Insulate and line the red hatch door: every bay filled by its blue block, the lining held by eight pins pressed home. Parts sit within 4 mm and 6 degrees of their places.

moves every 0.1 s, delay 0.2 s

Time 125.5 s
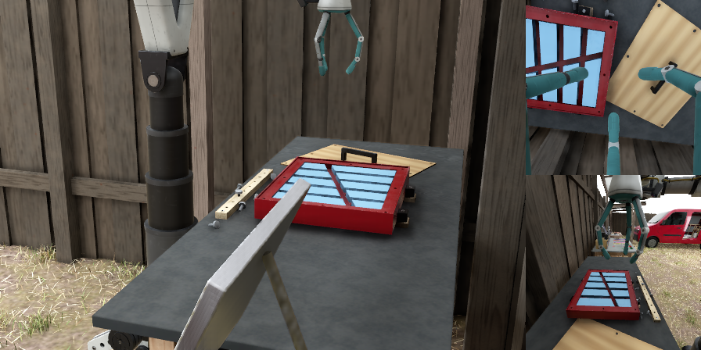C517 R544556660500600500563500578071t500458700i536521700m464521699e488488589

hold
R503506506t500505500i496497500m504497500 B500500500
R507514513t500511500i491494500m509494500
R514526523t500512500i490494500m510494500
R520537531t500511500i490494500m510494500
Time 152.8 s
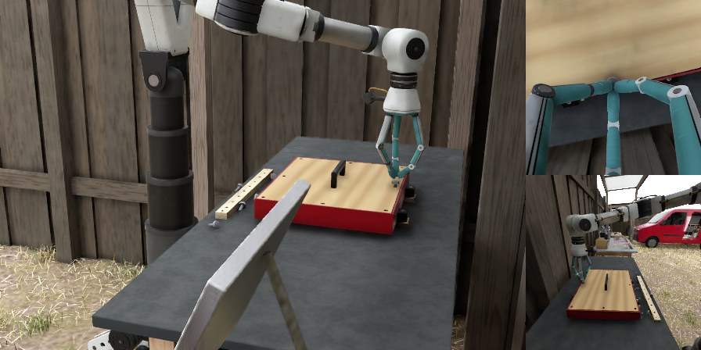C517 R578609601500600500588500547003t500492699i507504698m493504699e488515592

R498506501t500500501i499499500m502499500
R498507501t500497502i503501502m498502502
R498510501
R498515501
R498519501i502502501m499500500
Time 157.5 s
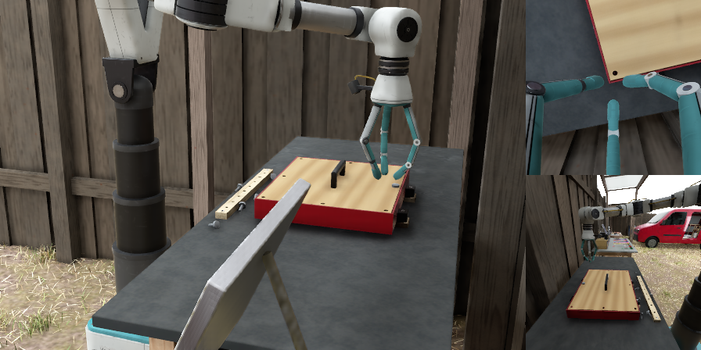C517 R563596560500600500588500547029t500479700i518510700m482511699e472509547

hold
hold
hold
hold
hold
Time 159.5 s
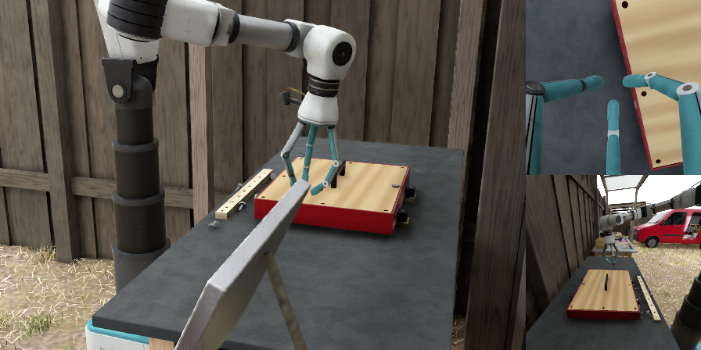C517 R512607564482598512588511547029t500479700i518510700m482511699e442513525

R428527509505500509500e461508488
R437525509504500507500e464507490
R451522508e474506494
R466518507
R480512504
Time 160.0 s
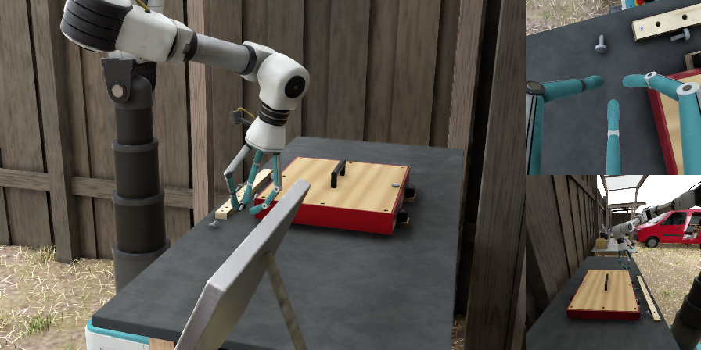C517 R486617567471594518586517548029t500479700i518510700m482511699e427516520

hold
hold
hold
hold
Rt500498500i501501500m511494500
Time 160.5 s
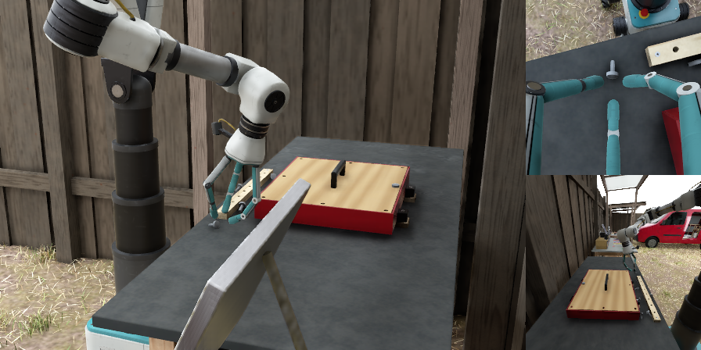C517 R479622568470594519586518548029t500479700i518510700m482511699e424517520

Rm512493499
Rt500499500m513493499
Rm507496499
hold
hold
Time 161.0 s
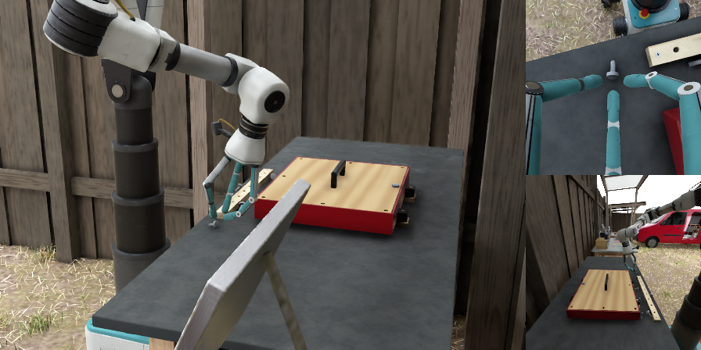C517 R479622568470594519586518548020t500478700i519511700m496502698e424517520

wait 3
R497505502500501501500
R495510503500502501500
R494514504
R494514504
R495512504
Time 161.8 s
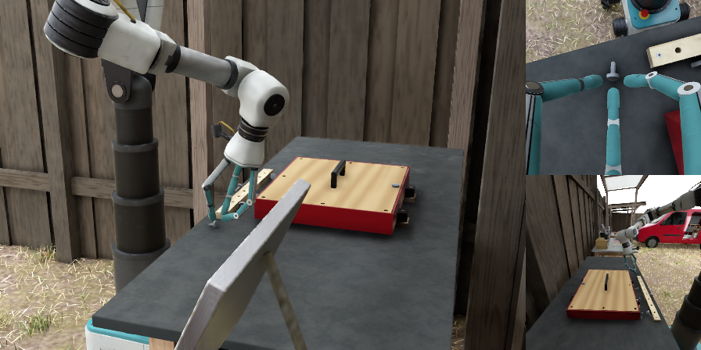C517 R478624569470593519586518547019t500478700i519511700m497502698e424518520

R496510504
R497507503
hold
hold
hold
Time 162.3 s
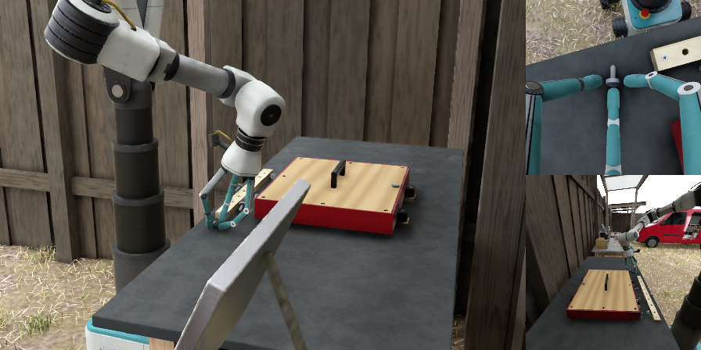C517 R476628570470593519587518547019t500478700i519511700m497502698e424520521

hold
Rt500506500i494497500
hold
Rt500505500
Ri499499500
Rt500502500
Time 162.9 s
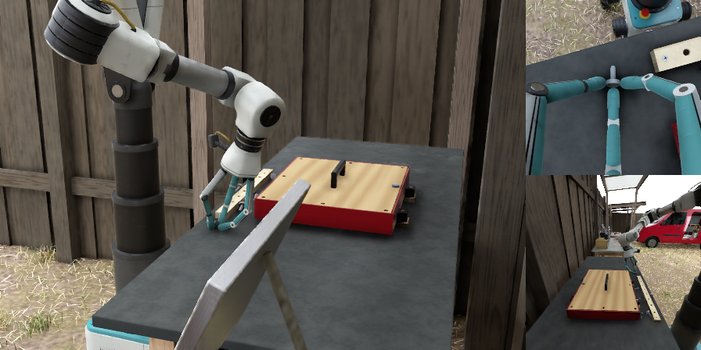C517 R476629570470593519587518547012t500483700i514509700m497502698e424520521

Rt500503499i499498499
Rt500504499i498497499
Ri498496499
Ri497495499
Ri497494499
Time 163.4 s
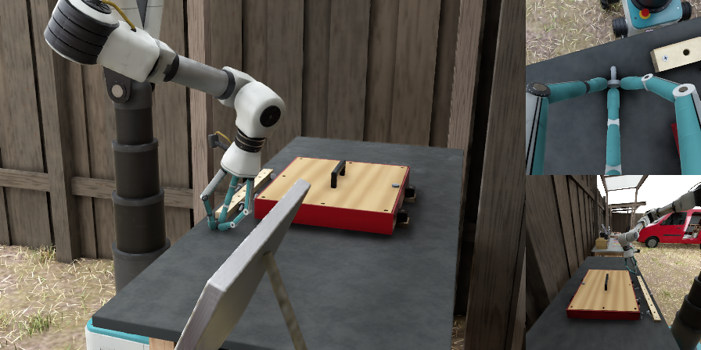C517 R476629570470593519587518547010t500485699i514509700m497502698e424520521

Ri496494498
hold
hold
R500492501
R501485501501500499500
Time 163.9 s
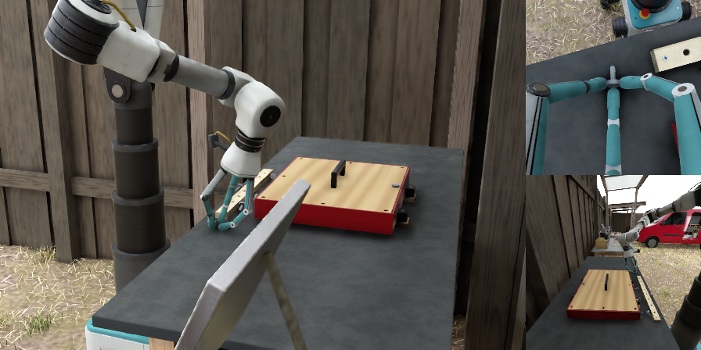C517 R476629570470593519587518547010t500485700i514507700m497502698e424520521

R503473500502499498500
R503464499503497496500
R502454498506492493500
R501450499509487489500
R504452499511485487500
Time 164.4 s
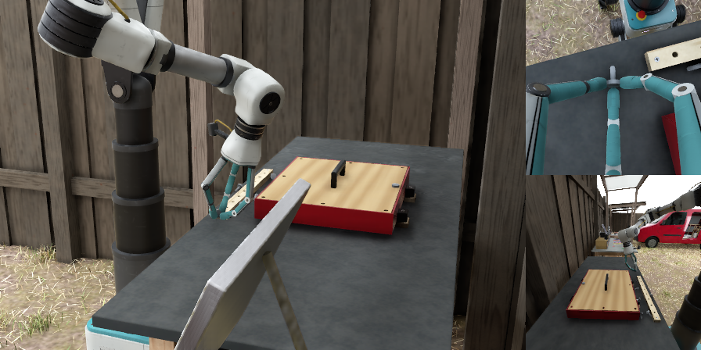C517 R478619569473594522586513550010t500485700i514507700m497502698e420515519

R510459498511484486500
R521468497511484485500
R531475496511482483500e493488497
R542483495512480480500
R552488493513477476500
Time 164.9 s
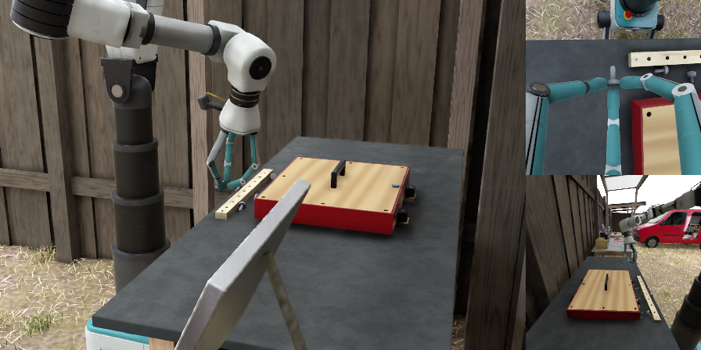C517 R484603569486594531573489568010t500485700i514507700m497502698e412509516

R563494492515474471500
R572498491515470465500
R578500489513469460500
R581501489511468457500
R583501489509470455500e533525513
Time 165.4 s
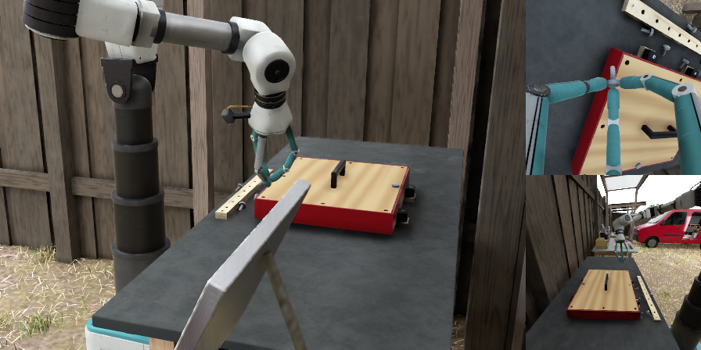C517 R511600566508587549532451581010t500485700i514507700m497502698e418511517

R583501489507471453500
R583503489504474453500
R580504490502477454500
R571508492501483463500
R559512494501489474500
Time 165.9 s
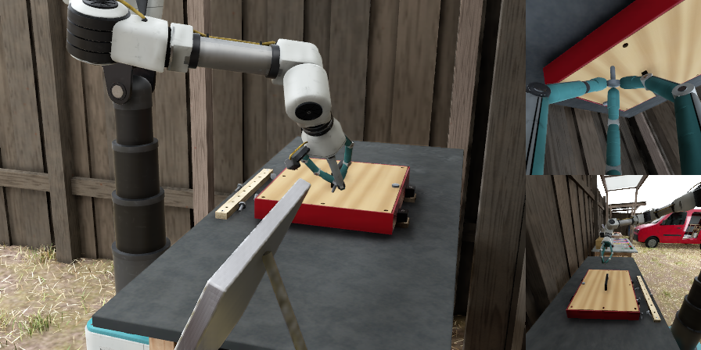C517 R546600563533567566465444575010t500485700i514507700m497502698e434524525

R542515497500494485500e548517535
R526516499e538510528
R513511501499499496500e523504517
R505506501e512502510
hold
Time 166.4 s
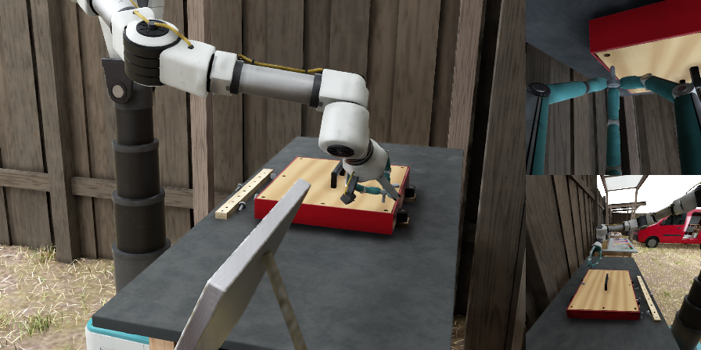C517 R564605561541558571445454570010t500485700i514507700m497502698e451532538

hold
hold
hold
R499501501501502501500
R499503500501502502500
R499505500501502502500
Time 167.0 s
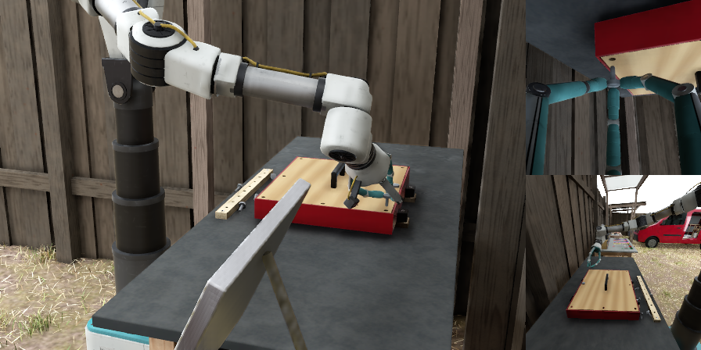C517 R565606561542558570445454570010t500485700i514507700m497502698e452532538

R499504501
R499504501500501501500
R498504501
hold
hold
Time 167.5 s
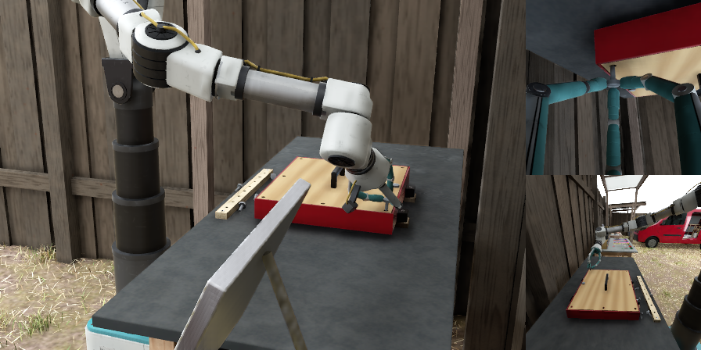C517 R565609561542558570448452571010t500485700i514507700m497502698e453533539

R499499502
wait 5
R498497502
hold
hold
R499498502
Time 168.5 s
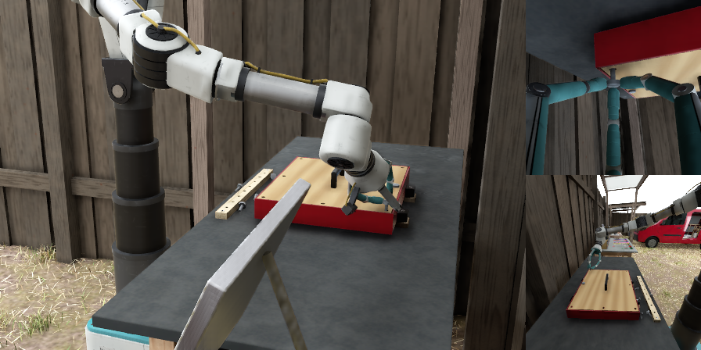C517 R565609561542558570448452571010t500485700i514507700m497502698e453533539

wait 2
R499499501t500500499i499501500
R499500501i498501500
R499501502i498501500
R499502502t500502501
Ri498498499
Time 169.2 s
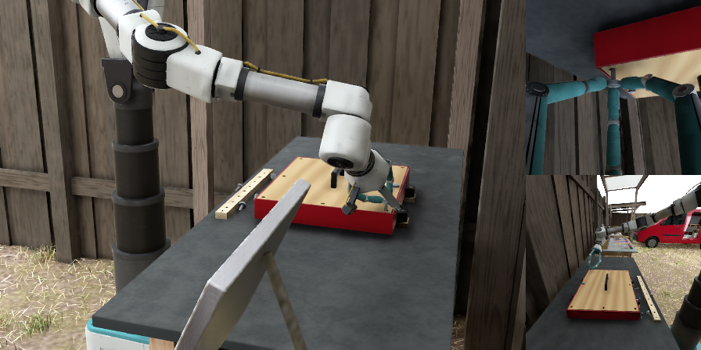C517 R565610561542558570448452571011t500484699i513509700m497502698e453533540

Rt500502501i499496499
R498500502
hold
hold
hold
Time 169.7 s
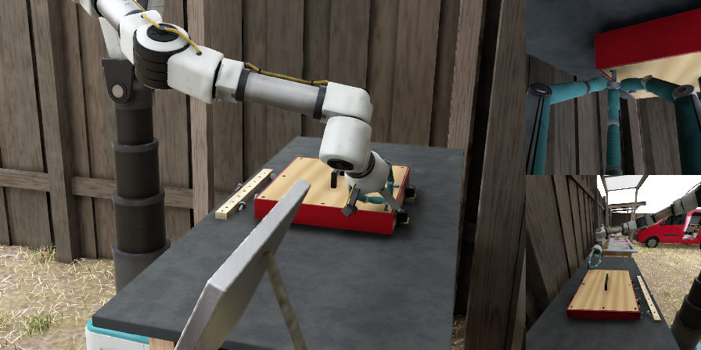C517 R565610561542558570448452571010t500485701i512509699m497502698e454533540

R498498502
R498496502
R499496502
R500497503
R501498503
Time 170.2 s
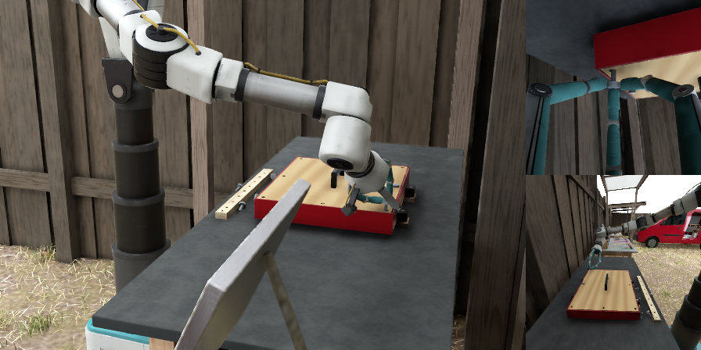C517 R565610561542558570448452571010t500484701i513508700m497502698e453533540

R501500503
hold
R499501502
hold
hold
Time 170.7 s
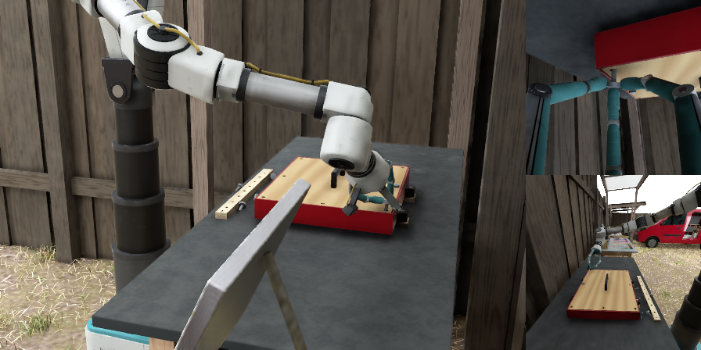C517 R565610561542558570448452571010t500484701i513509699m497502698e454533540

hold
R498497502
R498496502
R497496500
R497497498
R498498498
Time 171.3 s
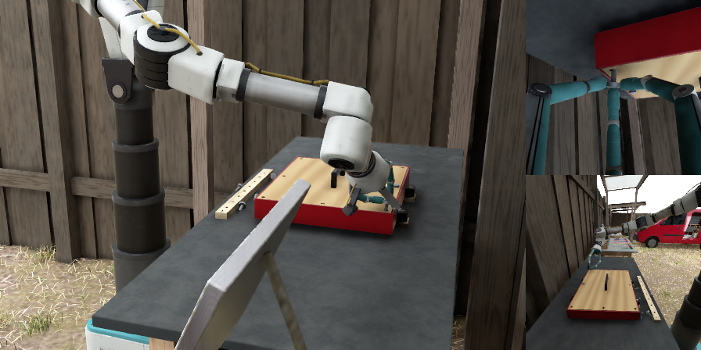C517 R565610561542558570448452571010t500484701i513508699m497502698e453533540

R498500499
hold
R499501501
hold
R499500502
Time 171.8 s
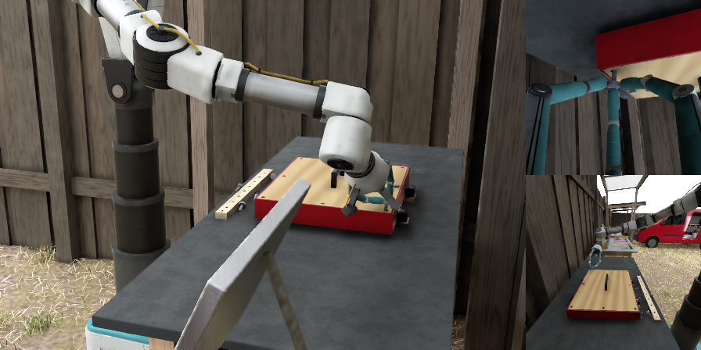C517 R565610560542558570448452571010t500484701i513509699m497502698e454534540

hold
Rt500500498i502497501m502499499
Rt500500497i503496501
Rt500500496i504495500m503498498
R498498501i504494500
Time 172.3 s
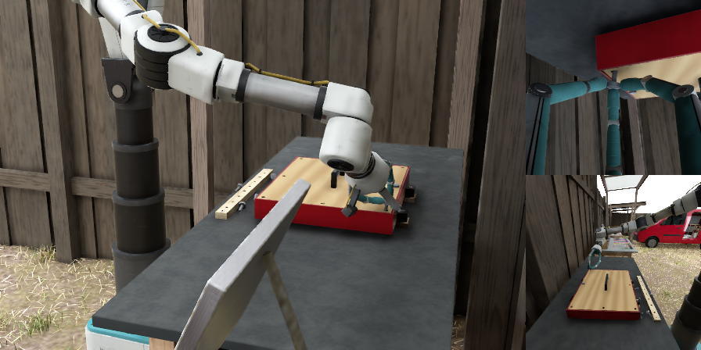C517 R565610560542558570448452571011t500484699i513509700m497502698e454534541

R498497501t500502500i504493499m503498498
R500496502t500503503
R502497505
R503498507t500501502i495503500m498501502
R502499506t500501500i489506500
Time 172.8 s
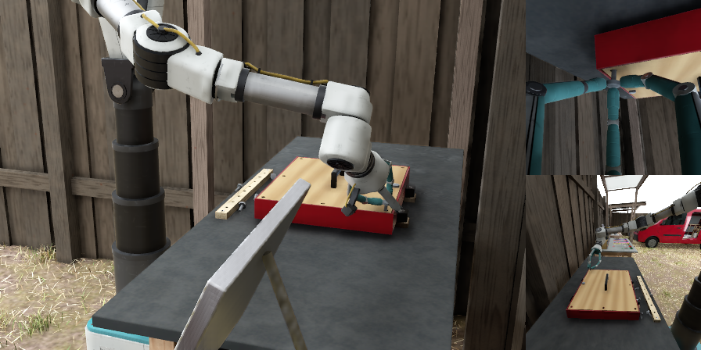C517 R565610560542558570448452571011t500484700i518505700m499500696e454533540

R500500504i486507499
R499501502t500502498i489503498
Rt500502498i496498499
Rt500500499i506496501
Rt500498500i510495501m501500499
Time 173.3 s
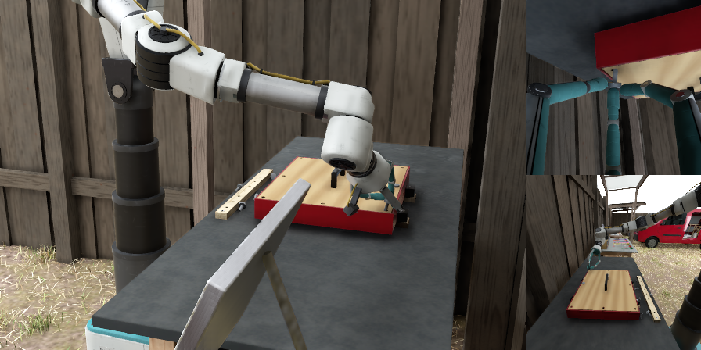C517 R566610561542558570448452571008t500486699i504513699m497502698e454534541

Rt500497501i517492501
Rt500499501i520494501
Ri522495501
Rt500502500i510497501
R499497502t500501500i493501501
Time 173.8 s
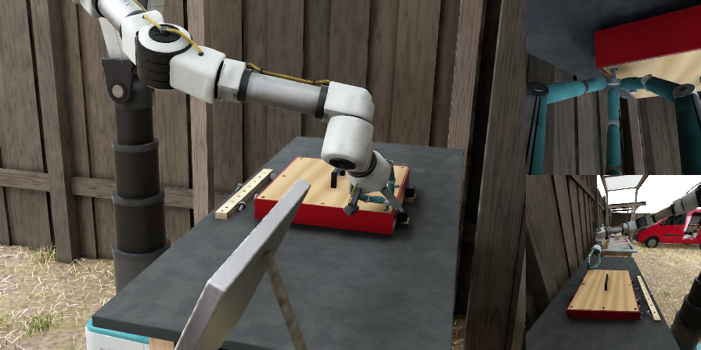C517 R566611561542558570448452571017t500484700i525505700m498502697e454534541

R499492503i485503501
R499487506499499500500
R498483510494498500500i493501499e492489488
R497483516488496501500i494500499
R496484523478492502500i493500500m501500501
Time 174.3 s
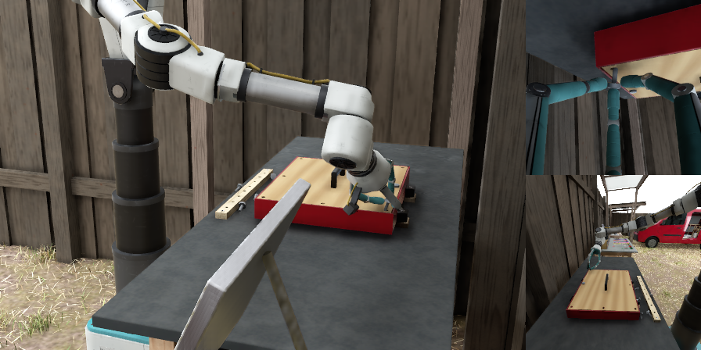C517 R566609562541558570447453571011t500484700i514509701m497502698e453533539

R496486531470488504500i492500500m502500501
R496489538461483507500i492500499m504500500
R496492543456480509500m506501499e532464508
R496495546453477512500m506502498e549465524
R497498546452475514500e561469541
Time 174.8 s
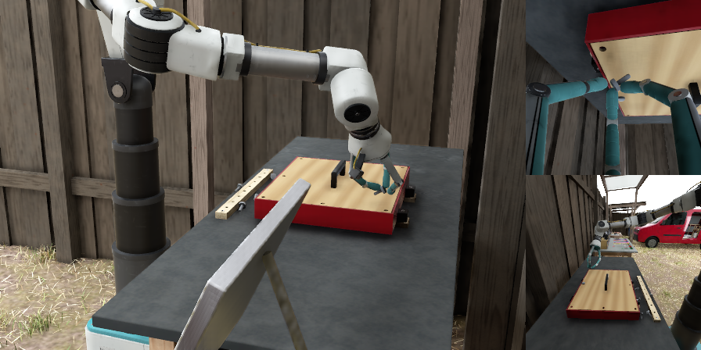C517 R563605571528582550438476575010t500485700i508513701m496500699e455521535

R498501546453473517500e571475561
R498503545455472520500
R497505544459474522500
R496507542464477522500
R496508534475484517500
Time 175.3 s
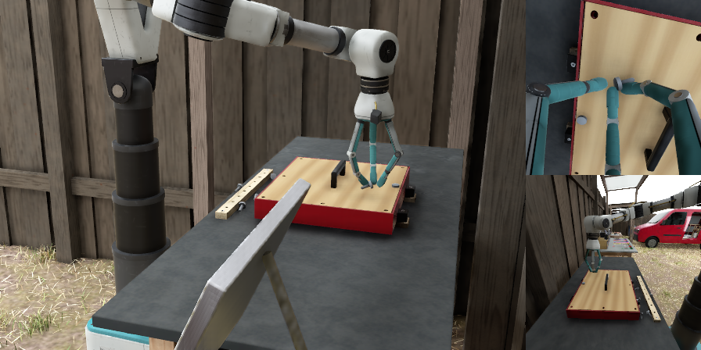C517 R560608587496599489414502550009t500485700i508513701m498500698e481512559

R496509525485491510500
R497509514
R497509506
R498507502
R499506502
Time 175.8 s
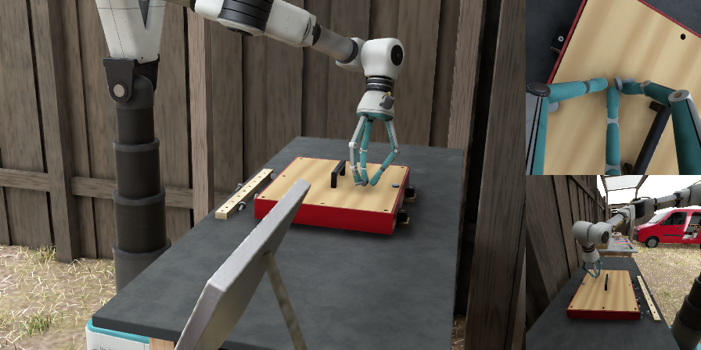C517 R558611594485593466407499538009t500485700i507513701m498500698e490515580

R499504502
hold
hold
hold
hold
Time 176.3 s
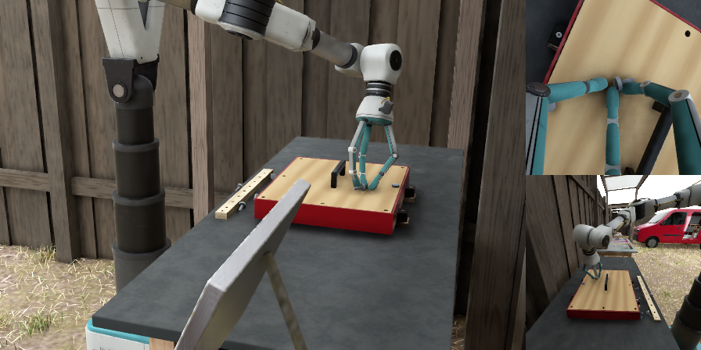C517 R558613594485593466407499537009t500485700i507513701m498500698e490516581

hold
Rt500491500i509505500m499502500
Ri511506500m498504500
Ri511506499m496504500
Ri507501499m499501500
Ri503496499m501498500
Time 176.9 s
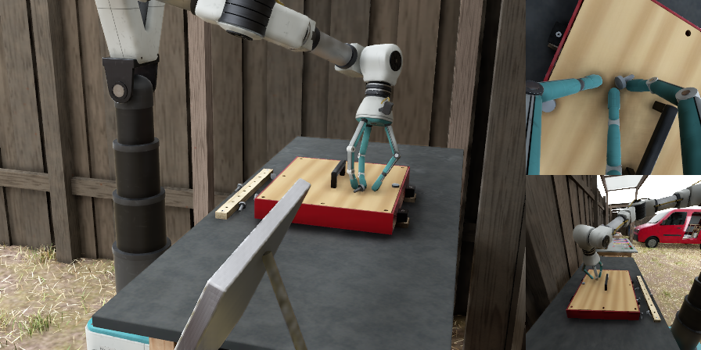C517 R558613594485593466407499538024t500476700i518519701m496504698e490516581

Ri501494499
hold
Ri500497500
hold
Ri500499500
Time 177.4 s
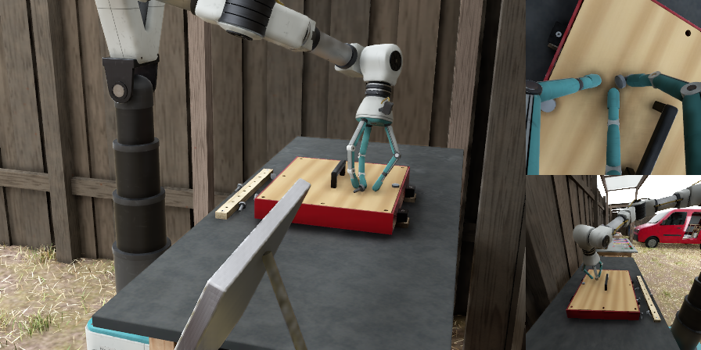C517 R558613595485593466407499538022t500476700i521513700m497502698e490516581

hold
hold
hold
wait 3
R499491503500500496500t500504500i497498500m485509502
R499482505499500492500
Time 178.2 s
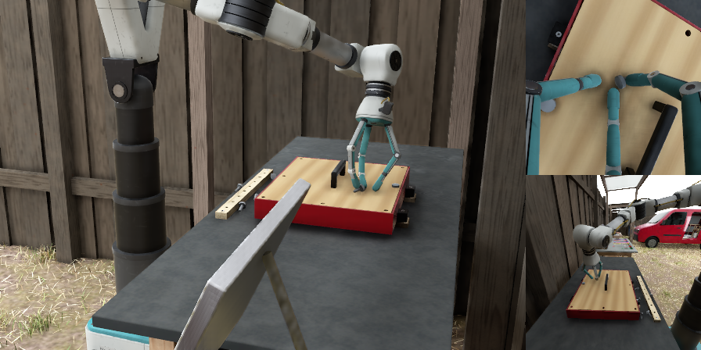C517 R558613595485593466407499538022t500476700i521512700m497502698e490516581

R497476507499500487500t500502500
R495477508498500485500e490484469
R494485508499500486500e491489474
R494494507499500490500e494494484
hold
